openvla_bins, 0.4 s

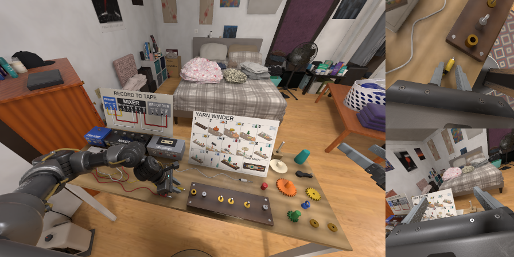R 472 57 374, -11 -60 79, 98 7 19, 110. L -72 281 639, 50 61 61, 11 66 -75, 28. Base. Camera 1439, 0 -75 -66

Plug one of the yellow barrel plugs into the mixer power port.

128 128 128 128 128 128 255 131 132 132 127 128 128 66 128 128 128
